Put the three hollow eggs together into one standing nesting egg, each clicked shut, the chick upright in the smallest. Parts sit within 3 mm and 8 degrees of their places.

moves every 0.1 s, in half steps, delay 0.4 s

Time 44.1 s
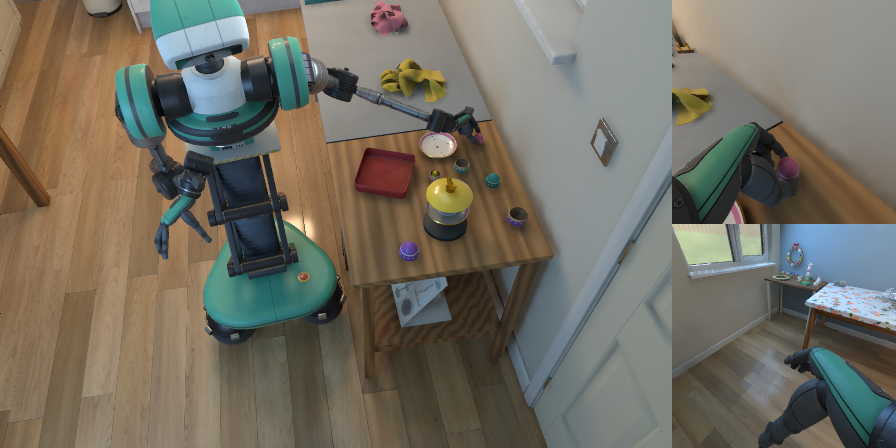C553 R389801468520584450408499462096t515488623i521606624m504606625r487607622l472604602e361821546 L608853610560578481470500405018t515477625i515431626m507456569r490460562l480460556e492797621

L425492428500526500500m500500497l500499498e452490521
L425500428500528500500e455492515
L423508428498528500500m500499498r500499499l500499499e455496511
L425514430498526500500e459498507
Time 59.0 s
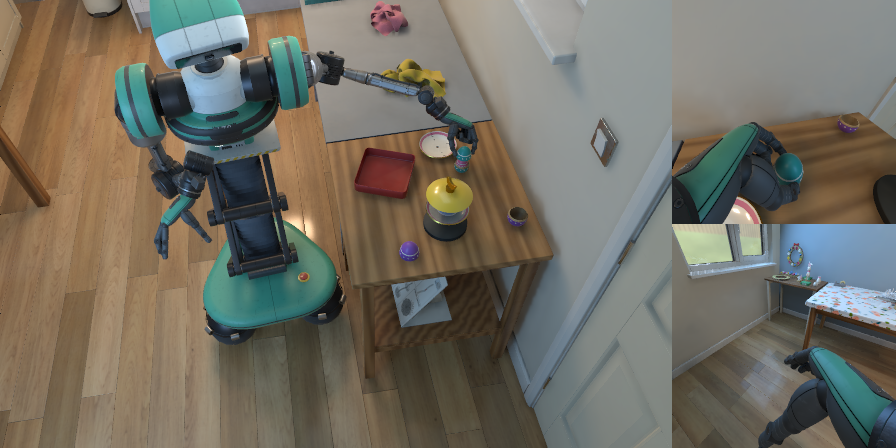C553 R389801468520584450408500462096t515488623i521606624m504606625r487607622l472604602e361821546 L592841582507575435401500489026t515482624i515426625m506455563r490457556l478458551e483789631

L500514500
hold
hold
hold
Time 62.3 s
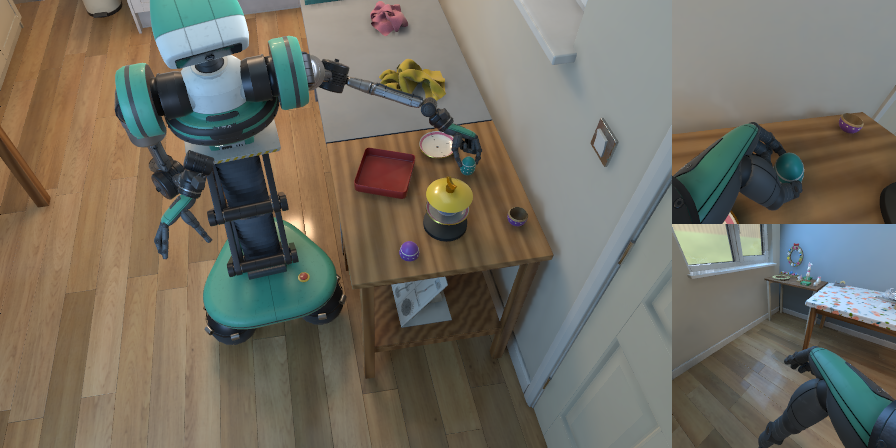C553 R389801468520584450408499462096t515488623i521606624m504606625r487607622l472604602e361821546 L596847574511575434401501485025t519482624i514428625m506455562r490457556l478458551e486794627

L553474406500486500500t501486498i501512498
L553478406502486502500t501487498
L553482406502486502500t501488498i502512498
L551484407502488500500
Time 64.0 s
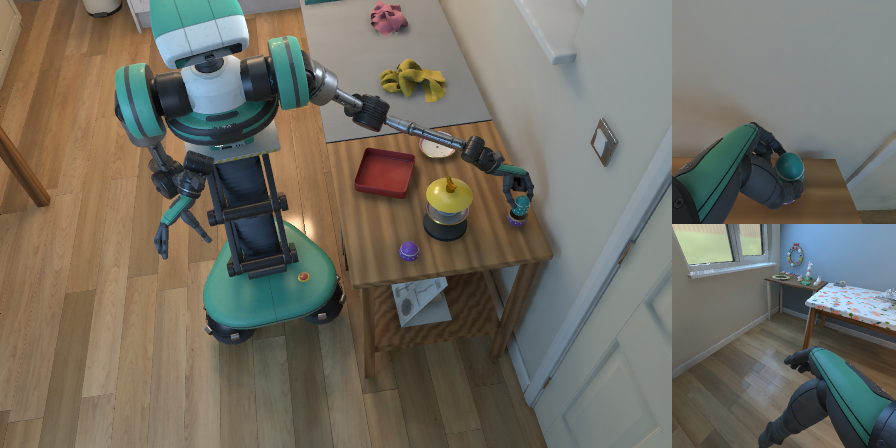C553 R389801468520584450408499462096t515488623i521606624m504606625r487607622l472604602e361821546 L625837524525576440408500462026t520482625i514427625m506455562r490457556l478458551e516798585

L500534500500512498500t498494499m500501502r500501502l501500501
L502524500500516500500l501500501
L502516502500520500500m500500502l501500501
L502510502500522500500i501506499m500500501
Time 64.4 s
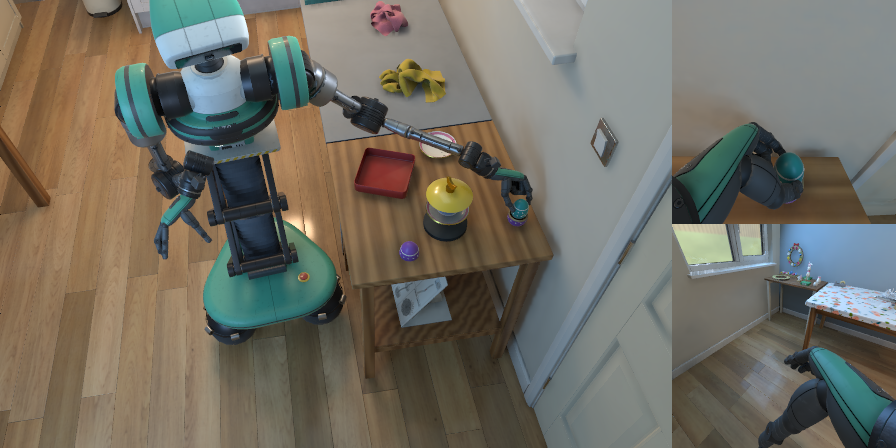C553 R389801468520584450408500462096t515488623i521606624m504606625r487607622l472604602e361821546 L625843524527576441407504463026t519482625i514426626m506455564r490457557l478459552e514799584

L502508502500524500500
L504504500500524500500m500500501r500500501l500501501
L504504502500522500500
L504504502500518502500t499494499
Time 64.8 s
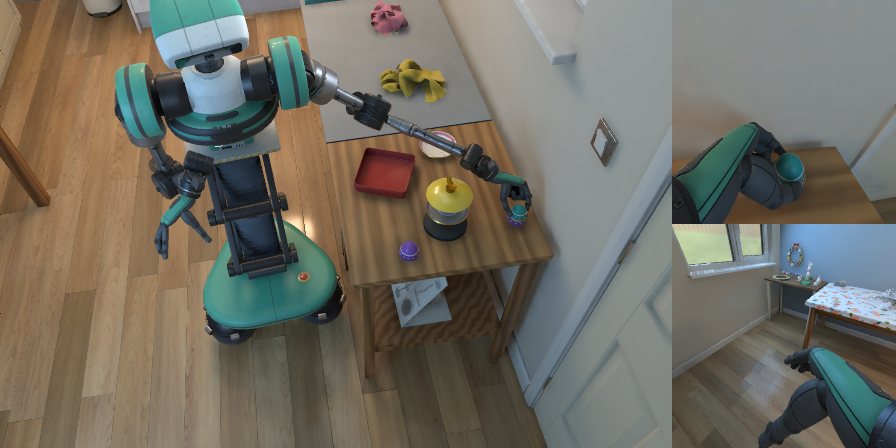C553 R389801468520584450408500462096t515488623i521606624m504606625r487607622l472604602e361821546 L625848524520576438404504474026t518483625i514426626m506456566r490458558l479459553e517797585

L502504500500514502500i501505499r500501501l500500501
L500502498500510500500m500500501
hold
hold
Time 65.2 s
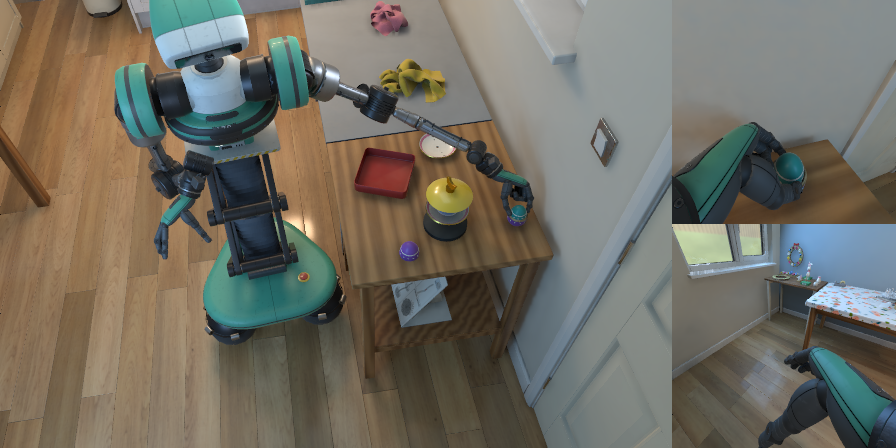C553 R389801468520584450408500462096t515488623i521606624m504606625r487607622l472604602e361821546 L626849525510576435401505490026t519483625i514426625m506456567r490458559l478460554e522790586

Li501506499
Lt499495500i500505500
Lt500498500i500502500
L498500500t500501500i500499500
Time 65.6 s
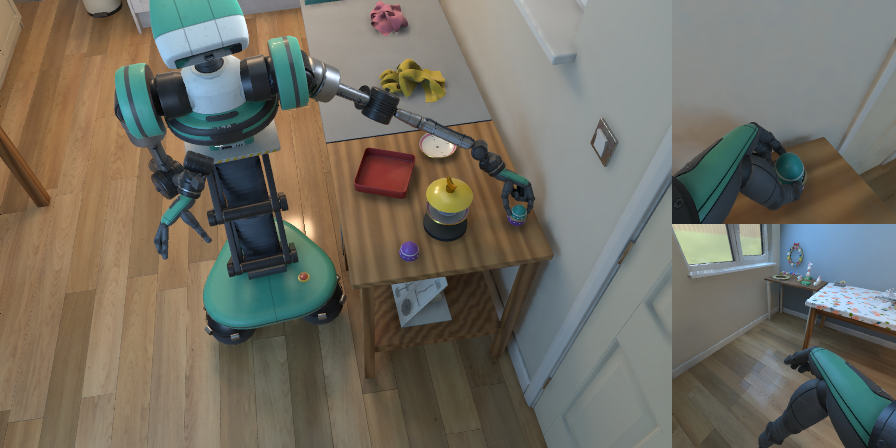C553 R389801468520584450408500462096t515488623i521606624m504606625r487607622l472604602e361821546 L626849525506576435400505496027t519483624i514426625m506456568r490459560l478460554e523789583

Lt500502500i500499500
L500498500t500502500i500498500
L500488498t500503500i500497500
L498474498t499506500i500493500m500500501r500500501l500500501
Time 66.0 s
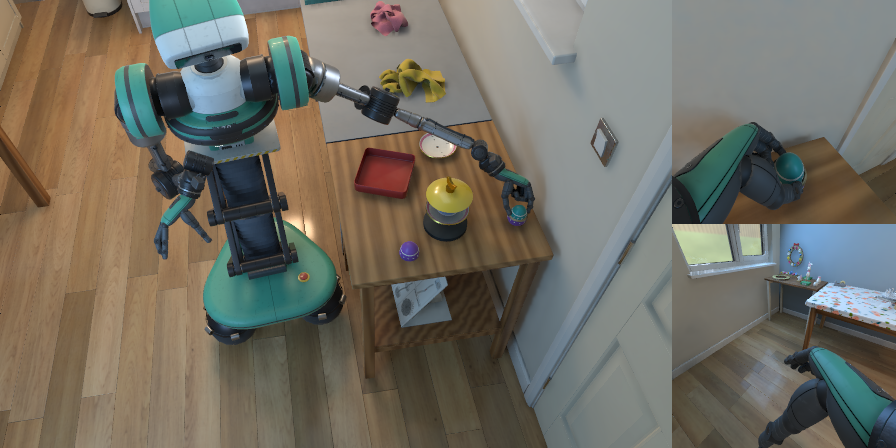C553 R389801468520584450408500462096t515488623i521606624m504606625r487607622l472604602e361821546 L626849525506576435400505496027t520483625i514426626m506456568r490459560l478460554e523789583

L487460489504498502500t497510500i500489500m500501503r500500502l500500502
L472450476506496504500t497507500m500501505l500500503
L451438456512494507500t497504500r500500502l500500502
L438426445518490507500i501499500m500500503r500500502l500500502
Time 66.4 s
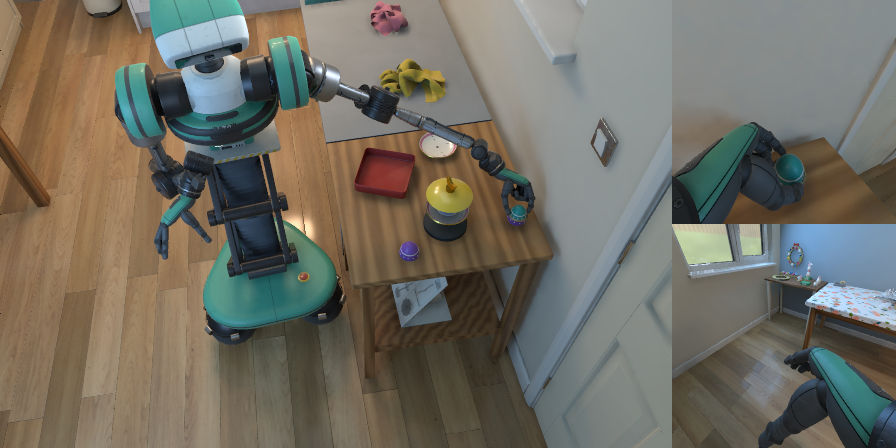C553 R389801468520584450408499462096t515488623i521606624m504606625r487607622l472604602e361821546 L626847524506576435400504495031t519486625i514423625m506456568r490459560l478460554e523789584

L432422441520486507500
L428426441520486507500t499500500r500500502
L424436440518486507500m500500501
L420444440516488505500r500501502l501501501e515482483
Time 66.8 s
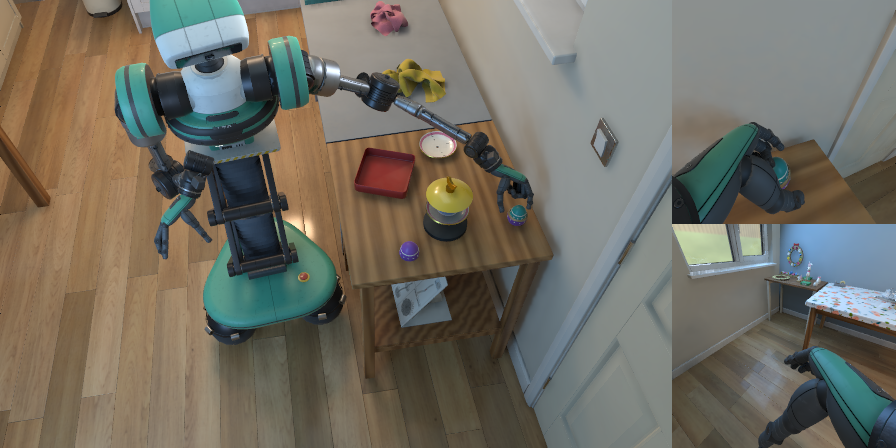C553 R389801468520584450408499462096t515488623i521606624m504606625r487607622l472604602e361821546 L619837518506580440400502492044t516494625i514413625m506457573r490459562l478460557e523785594

L414456442512488505500e515482481
L408462443508488503500e514486479
L404472447504488500500e510494477
L401476451504486498500e510496473
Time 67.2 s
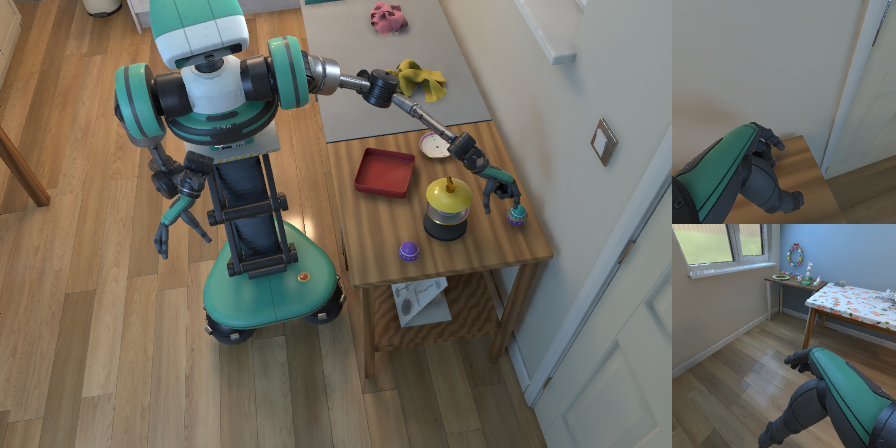C553 R389801468520584450408499462096t515488623i521606624m504606625r487607622l472604602e361821546 L604823507508587452402500482044t515494625i515413626m506457574r490459565l478460558e524783595

L397484456504484498500e508500467
L392492462504482496500e507504458
L390500470504482496500
L391514480502480496500
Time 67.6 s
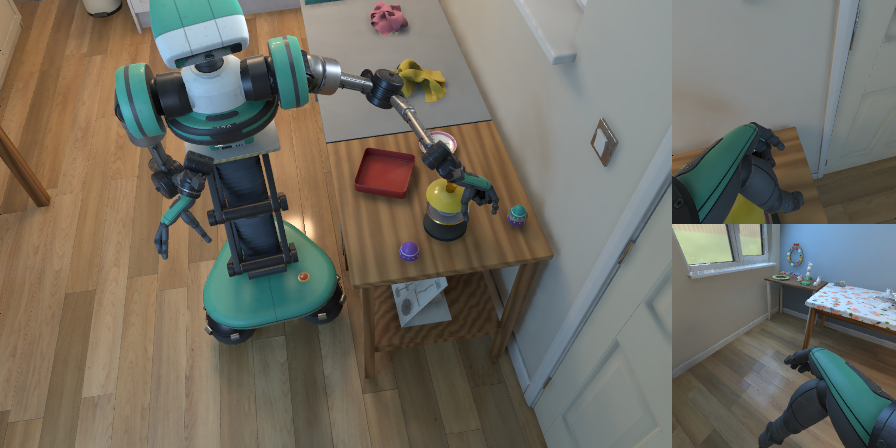C553 R389801468520584450408499462096t515488623i521606624m504606625r487607622l472604602e361820546 L585816496513590457404501473044t515494625i515413626m506457574r490460566l479461559e526781591

L396534498494480496500
L401554515484480495500e470546504
L413572534478484494500e467540534
L427580545474486494500e466534550
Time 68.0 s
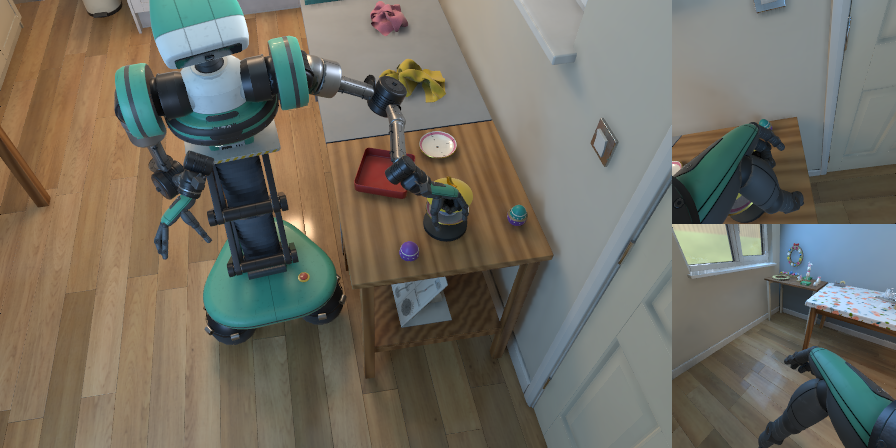C553 R389801468520584450408499462096t515488623i521606624m504606625r487607622l472604602e361821546 L564815489522590462408506461044t515494625i515413626m506457574r490460566l479461559e528782584

L438586554478488496500e466528558
L448582554482490497500e456532557
L460568549488492497500e444540554
L471554540492494499500e439542546
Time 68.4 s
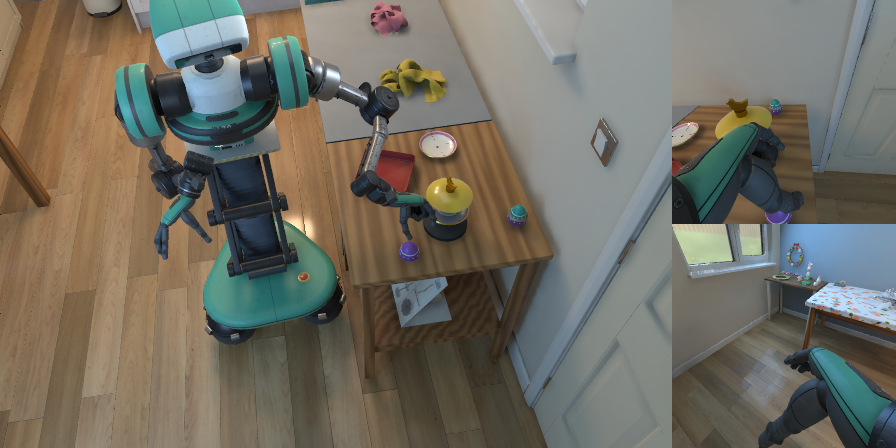C553 R389801468520584450408500462096t515488623i521606624m504606625r487607622l472604602e361821546 L545826493531584455414504449044t515494625i515413626m506457574r490460566l479461559e522791584

L482536527e450532530
L489522517500498500500e467520518
L495510508
hold
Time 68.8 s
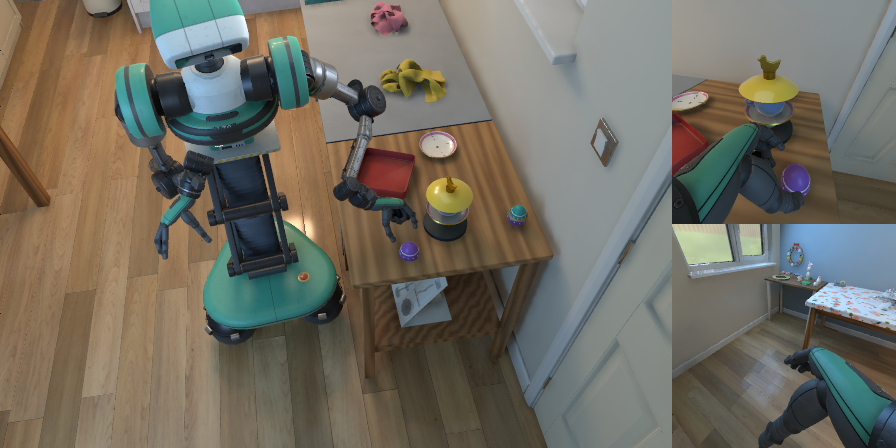C553 R389801468520584450408500462096t515488623i521606624m504606625r487607622l472604602e361821546 L535841503536577448418500443044t515494625i515413626m506457574r490460566l479461559e513798595

hold
hold
L509512489
L518526477
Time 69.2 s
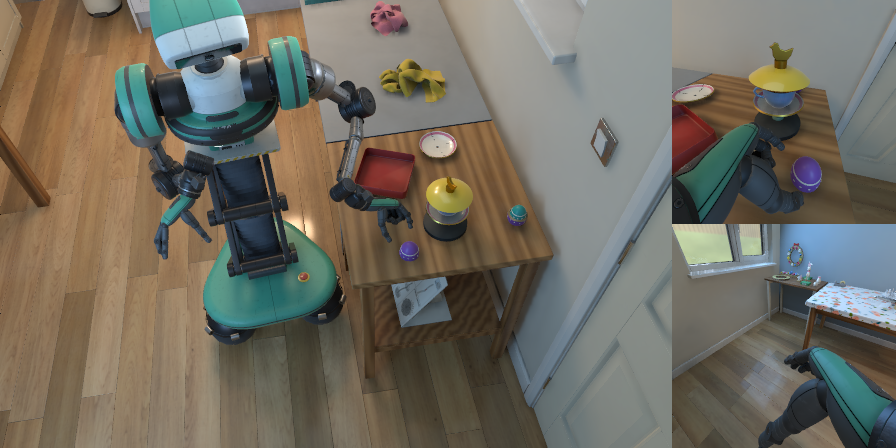C553 R389801468520584450408500462096t515488623i521606624m504606625r487607622l472604602e361821546 L533846507537577448419500442044t515494625i515413626m506457574r490460566l479461559e505802600

L526540468
L529544464
L522536470
L513522481
L505510492
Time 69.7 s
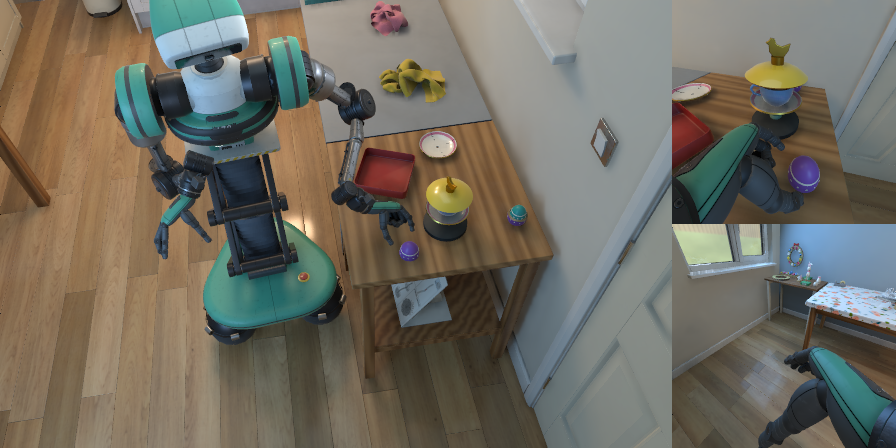C553 R389801468520584450408500462096t515488623i521606624m504606625r487607622l472604602e361821546 L535848504537577448419500442044t515494625i515413626m506457574r490460566l479461559e505803598

hold
L500500500
hold
Lt500499500i500502500
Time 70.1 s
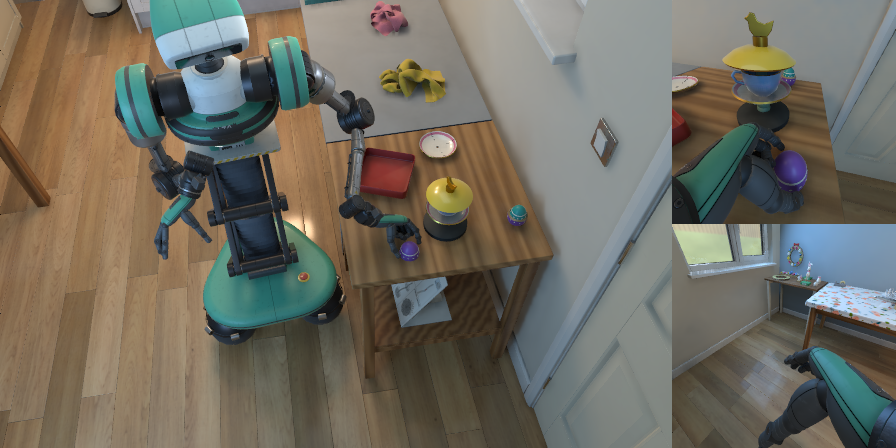C553 R389801468520584450408500462096t515488623i521606624m504606625r487607622l472604602e361821546 L540856498537577448419500442044t515494625i515413626m506457574r490460566l479461559e504806592

Lt500496500i500505500
hold
Li500505500
Lt500497500i500505500
Lt500497500i500505500
Lt500497500i500505500
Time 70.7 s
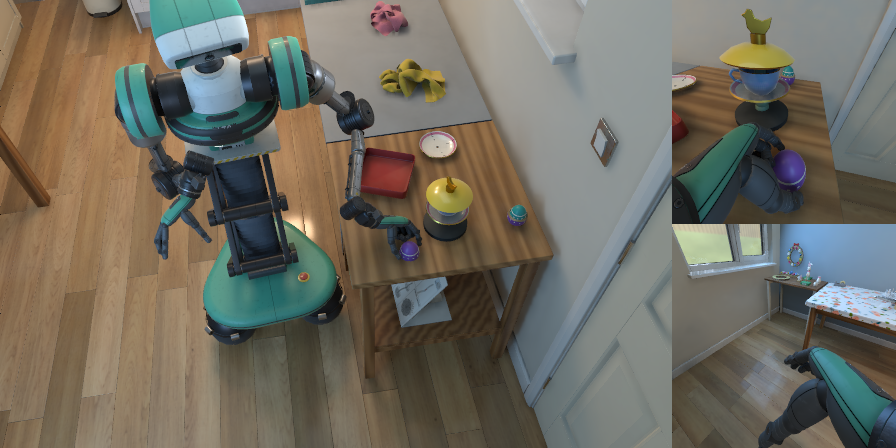C553 R389801468520584450408500462096t515488623i521606624m504606625r487607622l472604602e361821546 L540856498537577448419500442042t515493625i515415626m506457574r490460566l479461559e504807591

Lt500501500i500501500
Lt500496500i500504500m500500499
Lt501491499i501508499m500500497r500500498l500500498
L500498500t501488499i501511498r500500497
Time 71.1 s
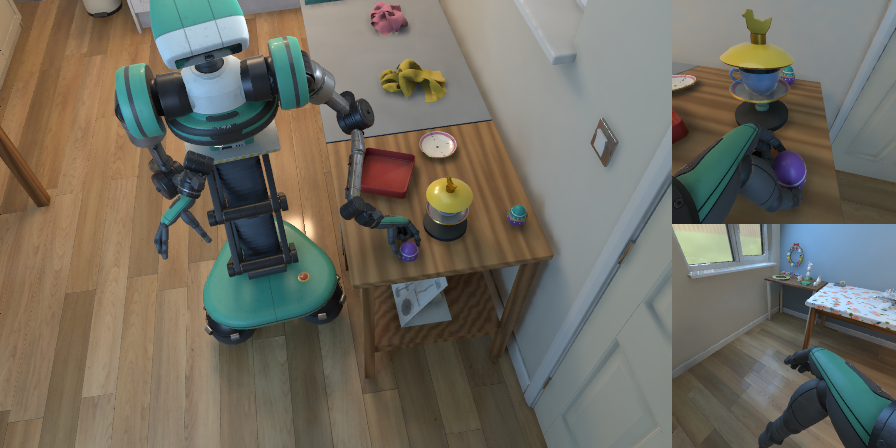C553 R389801468520584450408500462096t515488623i521606624m504606625r487607622l472604602e361821546 L540856498537577448419500442035t515489625i515422626m506457574r490460566l479461559e504807591

L506486494502500500500m500500497l501500497
L515472483504502500500t501487499i501512498m500500497r500500497e515492485
L537460461508506503500m500500497r500500497l501499498e527488464
L556454440514508505500m500500497l500500498e532486442
L575450431518510507500m500500497r500500497l500500498e535484430
L581448432520512507500e535478428
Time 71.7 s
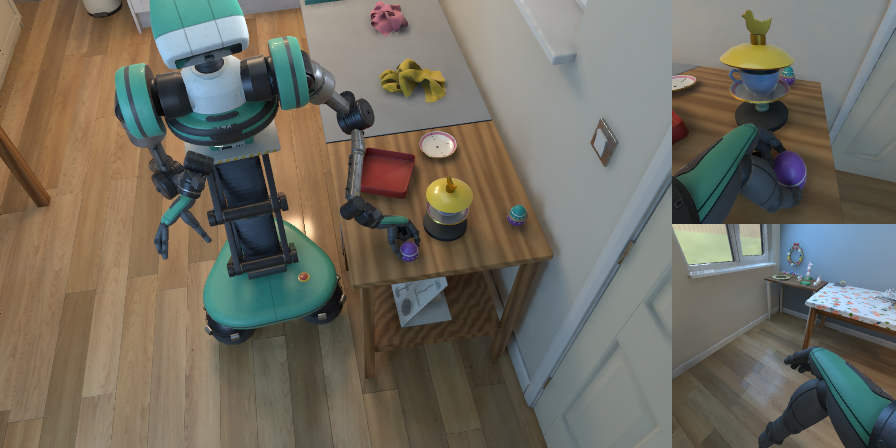C553 R389801468520584450408500462096t515488623i521606624m504606625r487607622l472604602e361821546 L540855498537577449419500442033t515488624i515423625m506457571r491460563l479461557e504806591

L588448442517514509500m500500497r499499497l500499498e537470434
L594448455513514509500e536464446
L602452475509514509500e537460467
L604454498505514508500m500499498r500499499l500499499
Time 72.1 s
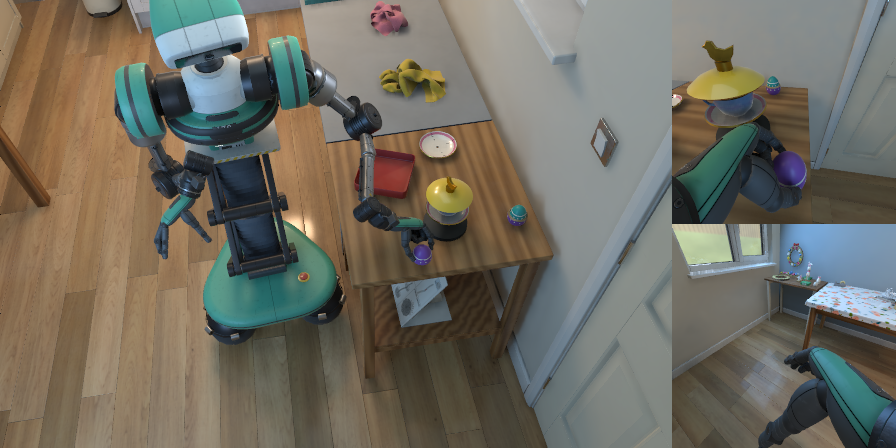C553 R389801468520584450408500462096t515488623i521606624m504606625r487607622l472604602e361821546 L551847487532583454416502446033t515488625i515424625m506457567r491460560l479461554e510804580

L604460526501514508500
L601466545497512508500
L594476565498510506500m500499499r500499499l500499499
L589482575496508504500
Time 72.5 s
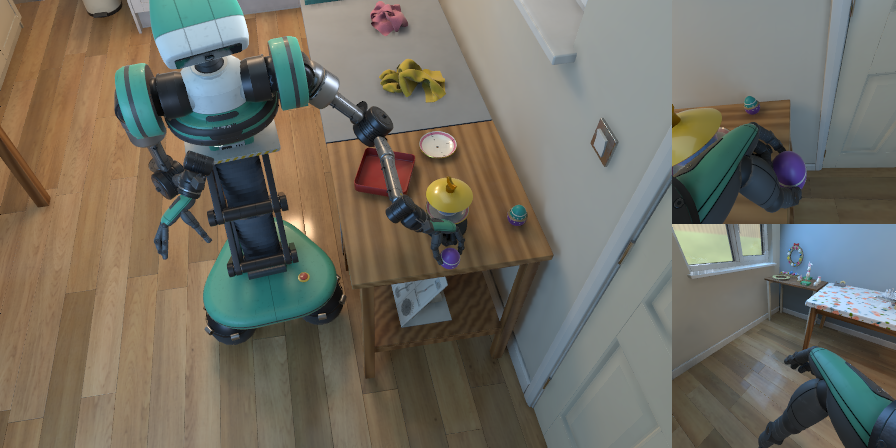C553 R389801468520584450408500462096t515488623i521606624m504606625r487607622l472604602e361821546 L570837478522589460411502455033t515488625i515424625m506457565r490459557l479459552e518797569

L584488582494506502500e518468557
L580492584492506499500
L578500588490506495500
L576506588486506493500
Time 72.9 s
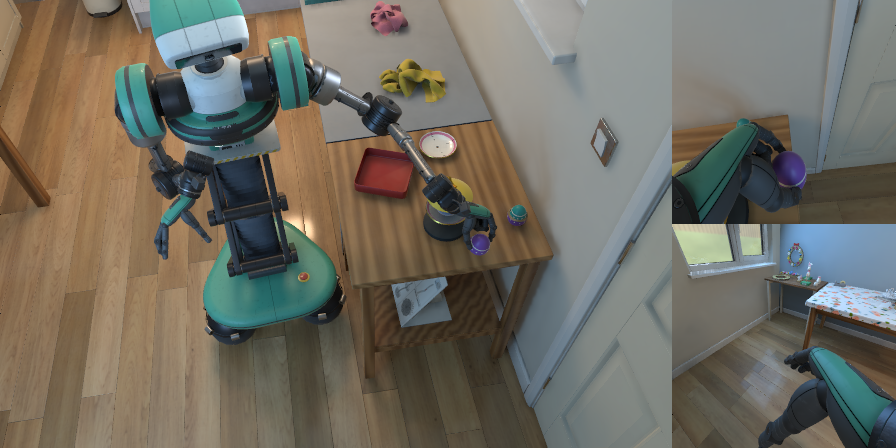C553 R389801468520584450408500462096t515488623i521606624m504606625r487607622l472604602e361821546 L590830486513590459407496463033t515488625i515424625m506455563r490458557l478458552e524789574

L576518586481508489500
L572528583477508484500
L559534574481504485500
L542532557489502489500
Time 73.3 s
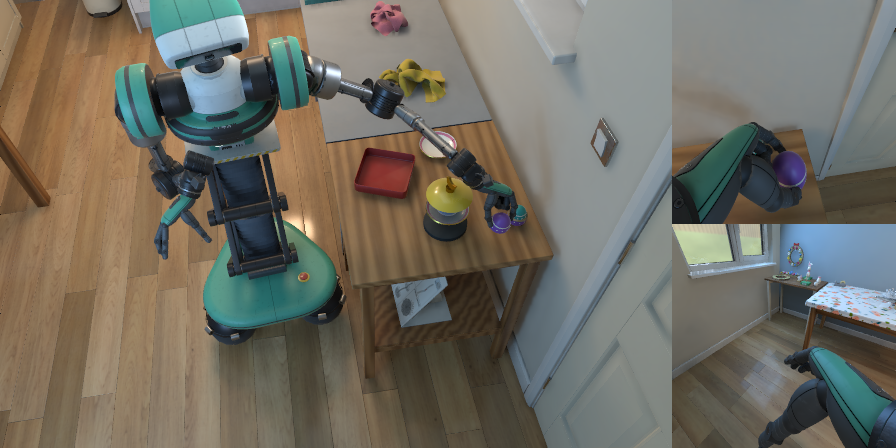C553 R389801468520584450408500462096t515488623i521606624m504606625r487607622l472604602e361821546 L607829503511588453406494468033t515488625i515424625m506455562r490458556l478458551e526784586

L525524538494502494500
L514516523
L505508510
hold
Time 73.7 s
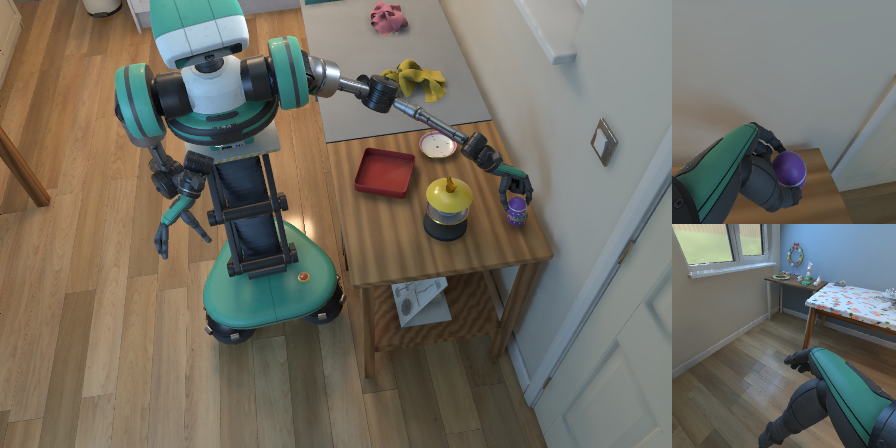C553 R389801468520584450408500462096t515488623i521606624m504606625r487607622l472604602e361821546 L622833519515579441404499473033t515488625i515424625m506455562r490458556l478458551e523786593

hold
hold
hold
hold
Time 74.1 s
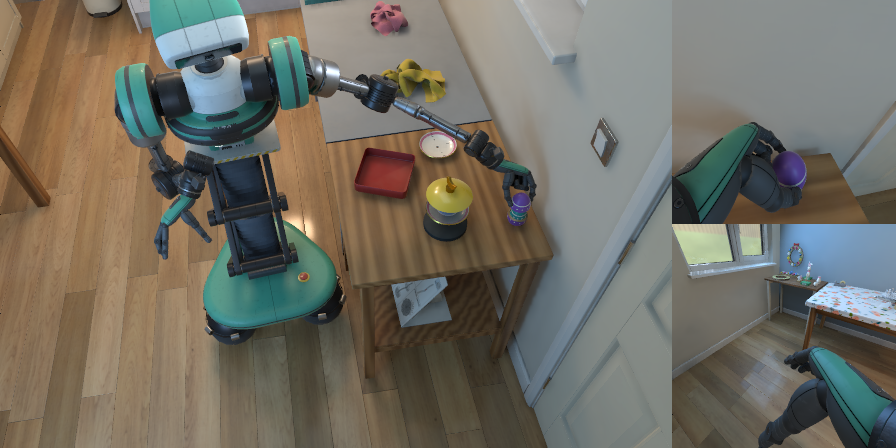C553 R389801468520584450408500462096t515488623i521606624m504606625r487607622l472604602e361821546 L625837525517577439403501474033t515488625i515424625m506455562r490458556l478458551e522787594

L498500498
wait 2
L500498500
hold
L502504500
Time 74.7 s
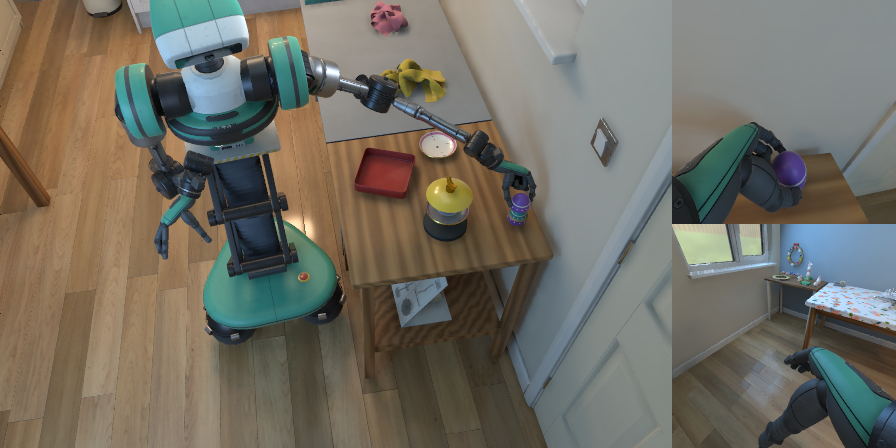C553 R389801468520584450408499462096t515488623i521606624m504606625r487607622l472604602e361821546 L625837525517577439403501474033t515488625i515424625m506455562r490458556l478458551e522787593

L504514500
L504524498e505498488
L502534498
L502532500
L500526500
L500512500
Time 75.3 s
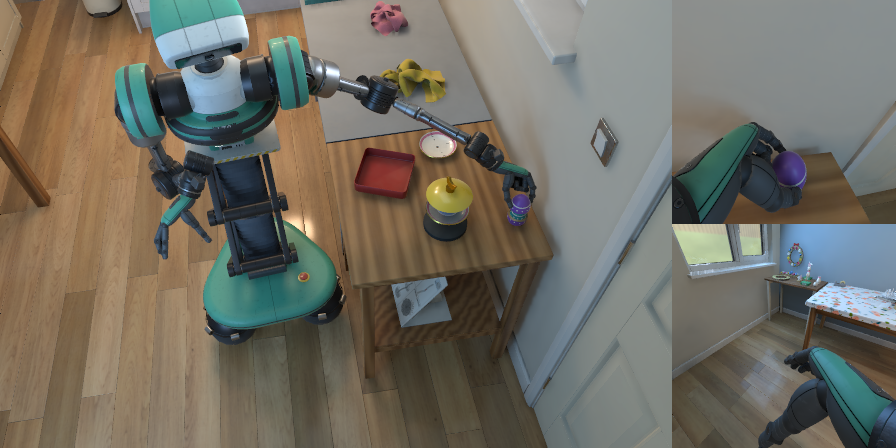C553 R389801468520584450408500462096t515488623i521606624m504606625r487607622l472604602e361821546 L626839525517577439403501474033t515488625i515424625m506455562r490458556l478458551e523787593

hold
L500500500
hold
hold
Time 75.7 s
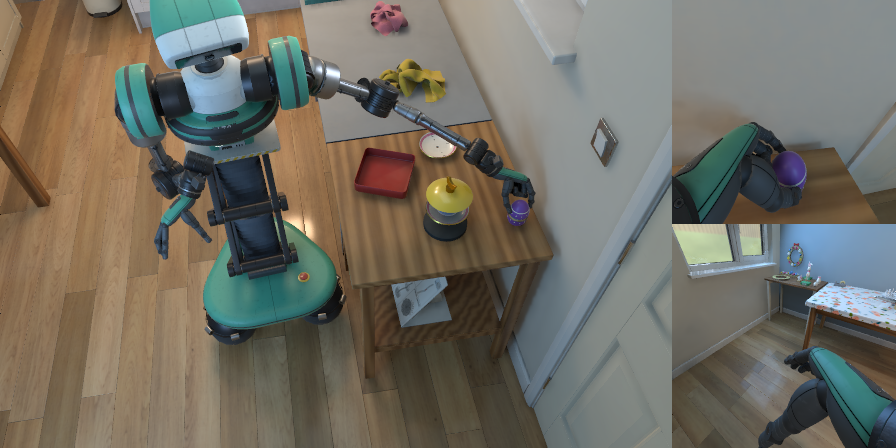C553 R389801468520584450408499462096t515488623i521606624m504606625r487607622l472604602e361821546 L626845524517577439403501474033t515488625i515424625m506455562r490458556l478458551e523788590

Lt501477496i502522495m500501502r500499501l501501501
L500502502t502463490i504535489
L500504502t503457487i505541485m500500501
L498508500t504456486i506542484r499500499
L500510500m500499499l500500499
L500514500
L500518500i505543483r500499499
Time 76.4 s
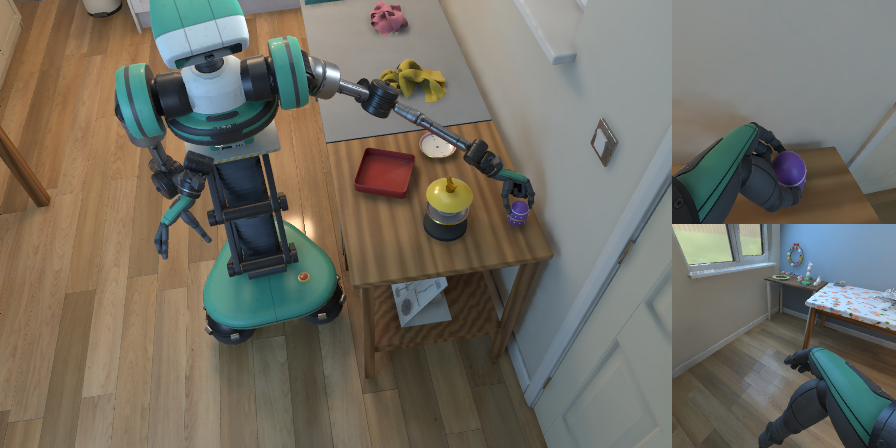C553 R389801468520584450408499462096t515488623i521606624m504606625r487607622l472604602e361821546 L626845524517577439403501474032t515487624i515424625m506456564r490457557l478459552e523788589

L500522500
L500526502
L500524502
L500528502502500502500
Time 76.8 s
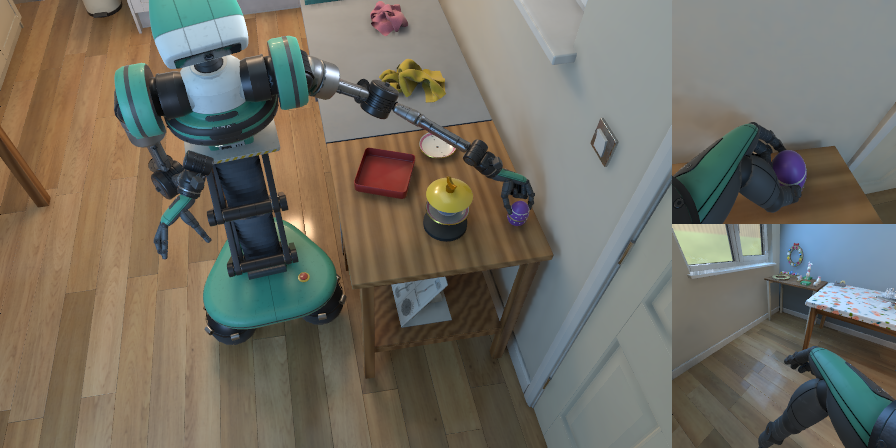C553 R388801468520584450408500462096t515488623i521606624m504606625r487607622l472604602e361821546 L626846524517577439403501474031t516485624i516423625m506455563r490458556l478459551e523788588

L500532500t500457486l500499500
L500536500
L498540502t501457486i506542484
L498546502
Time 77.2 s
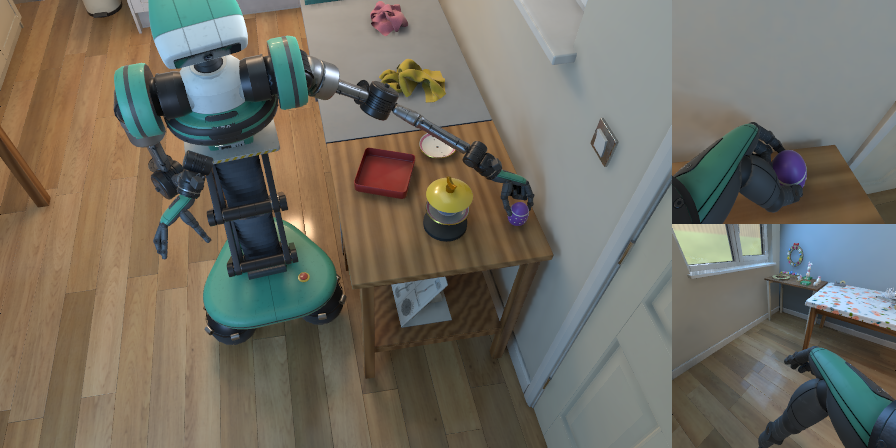C553 R388801468520584450408500462096t515488623i521606624m504606625r487607622l472604602e361821546 L626847524517577438403501474031t518486625i515424625m506455563r490457556l478459551e523789587

L498550500
L498552500
L508510497500500502500
hold
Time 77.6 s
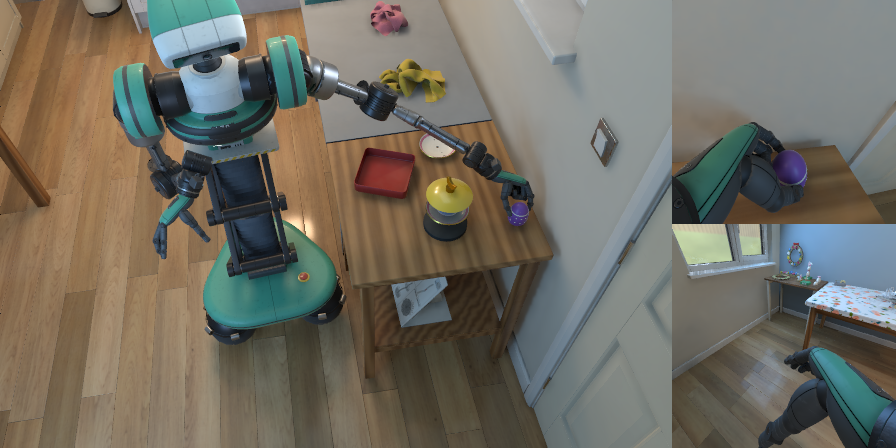C553 R388801468521584450408500462096t515488623i521606624m504606625r487607622l472604602e361821546 L626848525518576438403502475032t519486624i515424625m506455563r490457556l478458551e523789586

hold
hold
L496512502
L498512500502500500500
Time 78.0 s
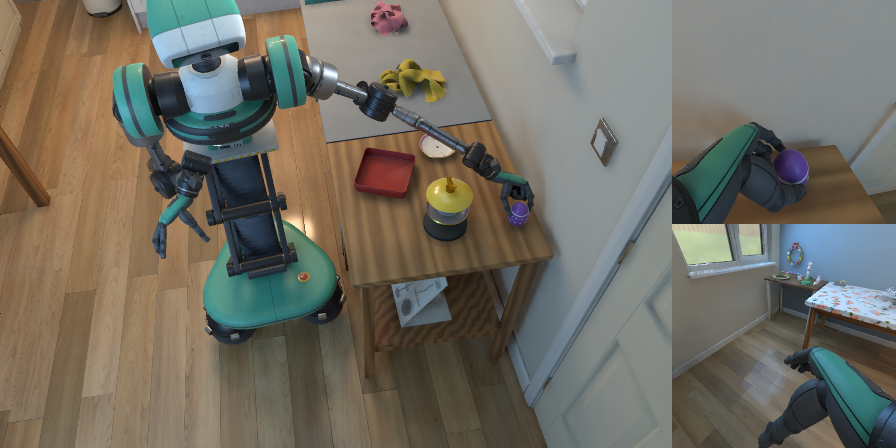C553 R388802468521584450408500462096t515488623i521606624m504606625r487607622l472604602e361821546 L626848525518576437403502475032t521487624i517425625m506455563r490457556l478458551e523789586

Lt501457486i505541484
L498506502t500465491i503534490m500500499
L494498502t500471494i503528493
L494494502t499476496i503524495
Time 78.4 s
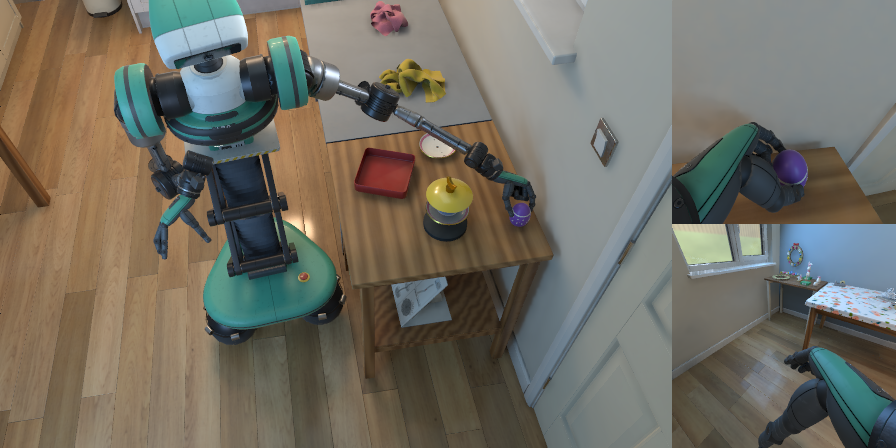C553 R388801468520584450408500462096t515488623i521606624m504606625r487607622l472604602e361821546 L627848524518575437403502475032t519486624i516424625m506455563r490457556l478458551e523789586

L494490502t499479497i503521496
Lt500481497i502519496
L498494500t500482498i502517497
Lt501483498i502516497
